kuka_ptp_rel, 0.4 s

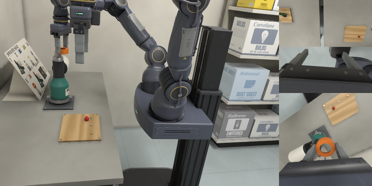R joints -1 42 36 64 -40 93 -126, 541 -104 320, 0 0 -100, 33 95 -1, 59. L joints 6 6 -4 70 -20 100 -13, 397 392 435, 0 0 -100, 0 -100 0, 110. Torso joints 501. Base. Camera 334 1027 595, -15 -91 -39, -99 12 10

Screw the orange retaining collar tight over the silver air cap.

R: PTP_REL {A1 4.06, A2 0.99, A3 1.76, A4 -6.52, A5 -2.47, A6 3.82, A7 -22.89}
R: GRIP(52.8)
